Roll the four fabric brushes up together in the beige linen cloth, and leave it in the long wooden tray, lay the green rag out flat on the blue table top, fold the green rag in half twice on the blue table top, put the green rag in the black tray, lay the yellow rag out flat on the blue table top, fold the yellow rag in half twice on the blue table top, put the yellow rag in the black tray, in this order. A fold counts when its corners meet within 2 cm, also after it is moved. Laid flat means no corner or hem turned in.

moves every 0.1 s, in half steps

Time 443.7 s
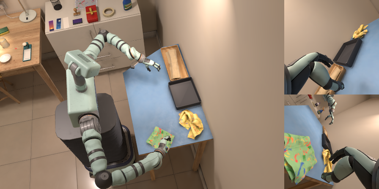C559 R507879387541587527521463590039t513514604i518565605m503565605e424826324 L491871524533594491409534524058t513496604i518426605m503426605e402841585

hold
hold
R495504482511494499500t500494500i500505500m500505500e489548496
R494512460521490498500i500506500m500506500e473590494
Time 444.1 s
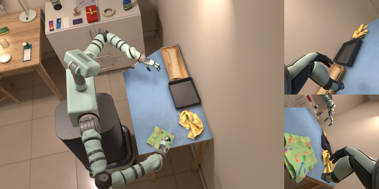C559 R507880386541586530519460589041t513513604i518566605m503566605e423830324 L491871524533594491409534524058t513496604i518426605m503426605e401840585

R493518450524492497500e473602500
R495522455524492497500e480604510
R497520461521492498500e488596519
R496520467519492500500e496586526
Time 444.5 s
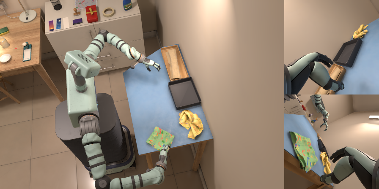C559 R506884376540578548513444582051t513508604i518571605m503571605e417852325 L491871523533594492409534524058t513496604i518426605m503426605e402840585

R496522474519492500500e503582532
R497524476519494500500e509574538
R498528479516494501500e514568542
R498532480516494501500e522560545
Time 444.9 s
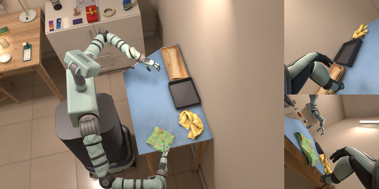C559 R506891370536569562508431572051t513508604i518571605m503571605e419868333 L491871523533594492409534524058t513496604i518426605m503426605e402840585

R497538482516494501500e527556548
R498540485515494500500e533546550
R498540487513494500500e536536547
R499536491510496501500e536526540
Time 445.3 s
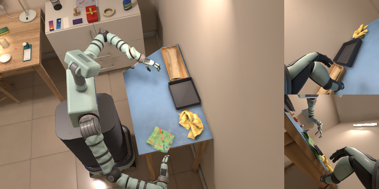C559 R505900367533561572505423564051t513508604i518571605m503571605e425879344 L491871524533594492409534524058t513496604i518426605m503426605e402841585

R500530494506498500500e530514532
R499522496504498499500e524506522
R496510499502498501500e515502513
hold
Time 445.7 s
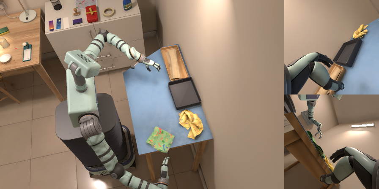C559 R505905366532559574505421561051t513508604i518571605m503571605e430881349 L491871524533594492409534524058t513496604i518426605m503426605e402841585

hold
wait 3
R499496502
hold
hold
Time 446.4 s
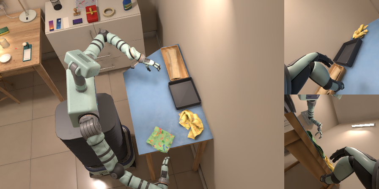C559 R506905367532559574505421561051t513508604i518571605m503571605e430881349 L491871524533594491409534524058t513496604i518426605m503426605e402841585

hold
L497496484t500498500
L494494465501502503500t500494500i500503500m500502500
R498496499 L495490450501506503500t500497500i500502500
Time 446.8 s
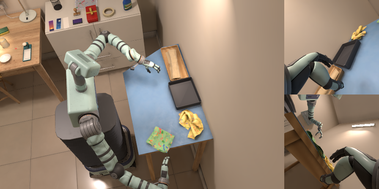C559 R506905367532559574505421561051t513508604i518571605m503571605e430881349 L490871518532594492409533525054t513493604i518427605m503426605e404842584

L493490441501506503500t500497500i500502500
L493492435501506504500t500492500i500506500m500504500
L492492431501508504500t500498500i500501500m500501500
L492492431501508504500t500501500i500501500m500501500
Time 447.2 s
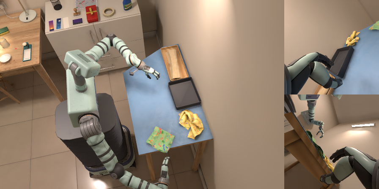C559 R506905366532559574505421561051t513508604i518571605m503571605e430881349 L489870504529595491410530530046t513489604i518430605m503429605e415845578

L492492431501506504500
L492494431501506504500
L492496432501506504500
L492496432501506504500
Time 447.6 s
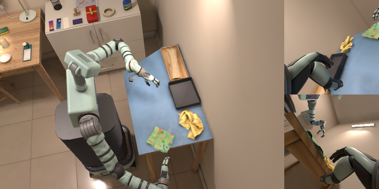C559 R506905366532559574505421561051t513508604i518571605m503571605e430881349 L488869488525596491410526534050t513492604i518430605m503429605e427848569

L492494432503506505500
L492494432503506505500
L492496432501506504500
L492498432501506504500
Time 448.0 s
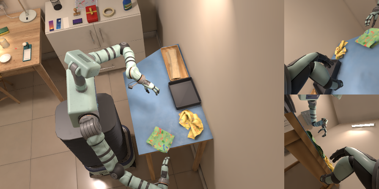C559 R506905366532559574505421561051t513508604i518571605m503571605e430881349 L487869474521597491410522538050t513492604i518430605m503429605e438848558

L492496432501506504500
L492498432503506505500
L490502432503506505500
L489502434501506504500
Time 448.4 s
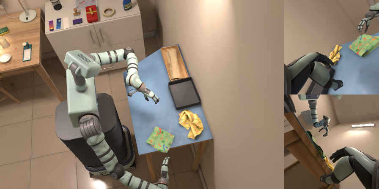C559 R506905366532559574505421561051t513508604i518571605m503571605e430881349 L485870457516598493412518543050t513492604i518430605m503429605e447847544

L489504434501506504500
L490508432503506505500
L488512431503506505500
L488512431503506505500
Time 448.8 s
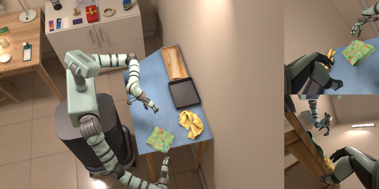C559 R506905366532559574505421561051t513508604i518571605m503571605e430881349 L483872441511599494413513548050t513492604i518430605m503429605e452847530

L489516434503506505500
L491516434503506505500
L491518434503506505500
L491518436501504504500
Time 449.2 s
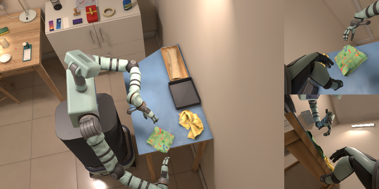C559 R506905366532559574505421561051t513508604i518571605m503571605e430881349 L482877426507600497415507551050t513492604i518430605m503429605e454847515

L492520437501502504500
L494522439503502505500
L496522440501502504500
L497526442501502503500e493492441
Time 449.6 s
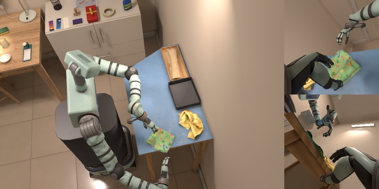C559 R506905366532559574505421561051t513508604i518571605m503571605e429881349 L481883412502600499415503553050t513492604i518430605m503429605e453848501

L498530445501500503500e495474442
L501530450501500503500e496466446
L500530458e492468451
L501526469499500502500e492474460
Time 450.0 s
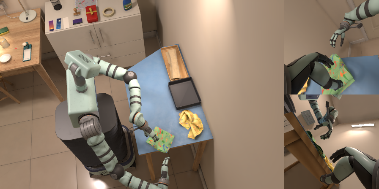C559 R506905366532559574505421561051t513508604i518571605m503571605e429882349 L481890402501600501415500553050t513492604i518430605m503429605e451842489

L501518477e491480468
L499508489e496490480
hold
L497498501
hold
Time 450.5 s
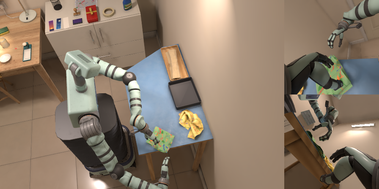C559 R506905366532559574505421561051t513508604i518571605m503571605e429881349 L482893399500600500415500553050t513492604i518430605m503429605e450839485

hold
L497502503
L497506503e499494496
L497512501e499492491
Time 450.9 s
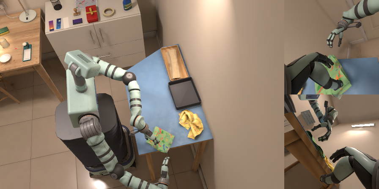C559 R506905366532559574505421561051t513508604i518571605m503571605e429881349 L482894399500600500415500553050t513492604i518430605m503429605e450838485

L497516501e497496491
L496518501e497500491
L497516501e497500491
L497512501
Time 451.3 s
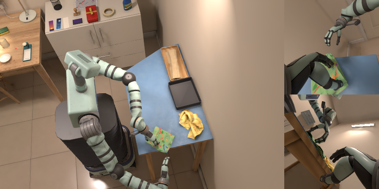C559 R506905366532559574505421561051t513508604i518571605m503571605e429881349 L482899399500600500415500553050t513492604i518430605m503429605e450837484

L497506501
L497502503
hold
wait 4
L497496503
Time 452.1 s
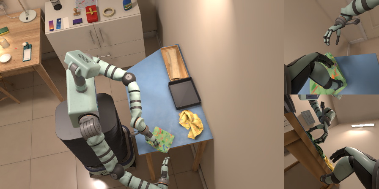C559 R506905366532559574505421561051t513508604i518571605m503571605e429881349 L482900399500600500415500553050t513492604i518430605m503429605e450838484

L496496505
hold
hold
hold
L495498503t500494500i500506500m500506500
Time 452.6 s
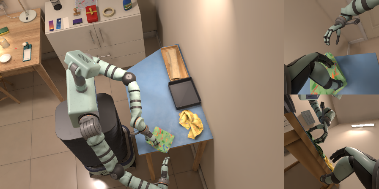C559 R506905366532559574505421561051t513508604i518571605m503571605e429881349 L482900399500600500415500553050t513492604i518430605m503429605e450838484

L494498505t500489500i500511500m500511500
L494496506t500488500i500512500m500512500
L492496506t500489500m500511500
L492496504t500496499i500503499m500502499
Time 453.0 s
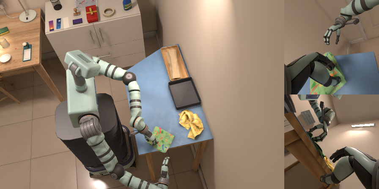C559 R506905366532559574505421561051t513508604i518571605m503571605e429881349 L481900400500600500415500553027t513480604i518441605m503441606e451838485

L492496504t500491498i499507499m500503499
L492496506t501488497i499510498m500504499
L492498506m500505499
L492498506t501492498i500506498m500505499
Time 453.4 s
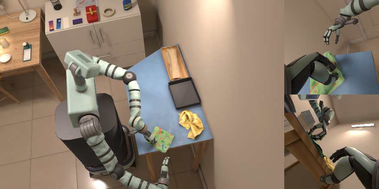C559 R506905366532559574505421561051t513508604i518571605m503571605e429881349 L479900401500600500415500553009t514470602i517450604m503445604e451838486

L492496504t500495499i500504499m500504499
L492496504t499499500i500501500m500502500
Lt499503501i500499501
Lt499504502m500500501
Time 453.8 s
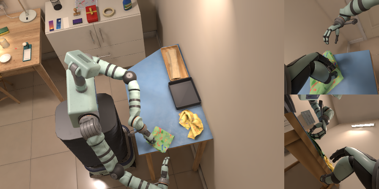C559 R506905366532559574505421561051t513508604i518571605m503571605e429881349 L478900401500600500415500553005t513468602i517452604m503448604e451838486

Lt499504502i500498501
Lt500504502
hold
R497496503 Lt500499500i500501500m500501500
R495496509 Lt500494498i500504499m500503499
R493494515 Lt501493498i500505499
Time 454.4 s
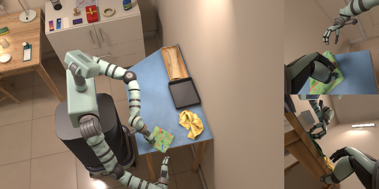C559 R505905367532559574505421561051t513508604i518571605m503571605e429882349 L478900401500600500415500553007t513470604i517452604m503449605e451838486

R492494518e493518515 Lt501494498
R491494522e492522518 Lm500502500
R490494526e489518515 L497496503t500497499
R490494526e488512511
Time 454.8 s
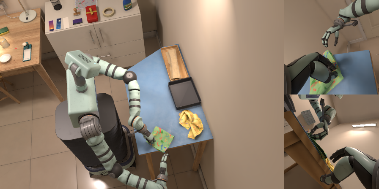C559 R504904371532560574505421561051t513508604i518571605m503571605e426886352 L478900401500600500415500553001t513467603i517454604m503452604e451838486

R492494527 Lt500497499i500503499
R491496529 Lm500501500
R492494527
R494494527 Lt500496499
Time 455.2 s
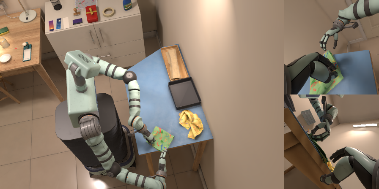C559 R502904378532559574505421561051t513508604i518571605m503571605e423889354 L478900401500600500415500553000t513467603i517454604m503453604e451838486

R494494527
R494492527
R493492529
R494494532 Lm500501500
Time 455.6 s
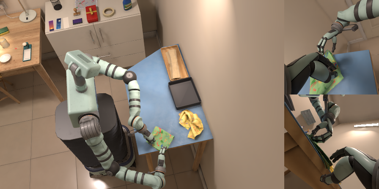C559 R501903384532560574505421561051t513508604i518571605m503571605e420891356 L478900401500600500415500553000t513466603i517454604m503453604e451838486

R494494532
R495494528 Li500504499
R498490520
R497486510503500499500
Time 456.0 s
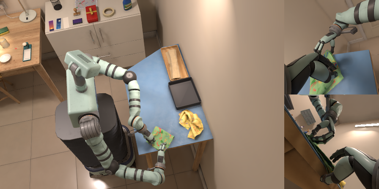C559 R501902389532559574505421561051t513508604i518571605m503571605e419893359 L478900401500600500415500553000t513466603i518454604m503454604e451838486

R497482503506500500500 Lt500495499
R498478499508500500500
R498478499509500499500 Lm500501500
R498480499507500498500 Li500504499
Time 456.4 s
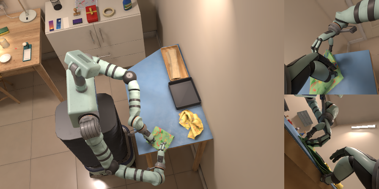C559 R501898389532555577504417556051t513508604i518571605m503571605e419893359 L478900401500600500415500553000t513466603i518454604m503454604e451838486

hold
R497494501 Li500505498m500502499
Lt501494498
hold
R497496501 Li499505499
hold
R497496501504500499500t500507500i500494500m500494500
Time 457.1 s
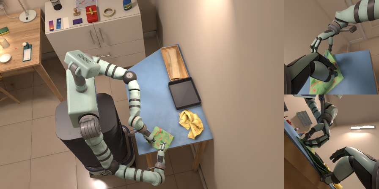C559 R501897389532554578504417555051t513508604i518571605m503571605e419893359 L478900401500600500415500553000t513466603i518455605m503455604e451838486

R497494497511500499500t500512500i500488500m500489500
R497496495515500498500t500505500i500494500m500494500 Li500505498
R497498495517500499500t500505500i500497500m500499500
R497498495517500499500t500501500i500499500m500498500
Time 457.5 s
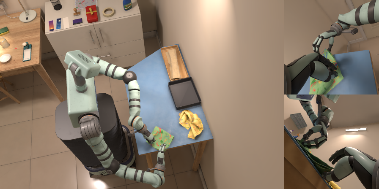C559 R501897388532545583504412547036t513515605i518563605m503564605e419894360 L478900401500600500415500553000t513466603i518455605m503455604e451838486

R497498497518500497500t500503500i500496500m500495500
R497498497518500497500t500504500e514508523
R497498497517500499500t500504499i500498500m500499500e516510530
R497498495517500499500t500510498i500495499m500498499e520508536
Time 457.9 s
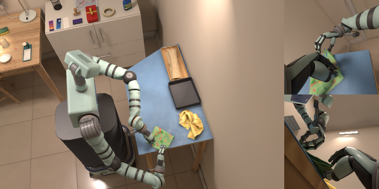C559 R501897386533532589503405533027t513520604i518560605m503560605e421895364 L478900401500600500415500553000t513466603i518455605m503455604e451838486

R497500495515500498500t500501500i500499500m500499500e528508544
R498502499511500499500t500504499i500497499m500497499e525508541
R497500503506500500500t500496501i500502501m500500501
hold
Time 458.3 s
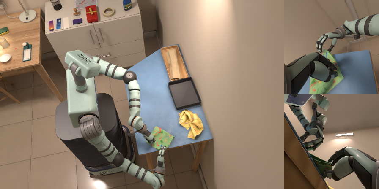C559 R501898386533525591502403525022t513523604i518557605m503558605e425897372 L478900401500600500415500553000t513466603i518455605m503455604e451838486

R497496501e507498504
Re509496505
hold
hold
hold
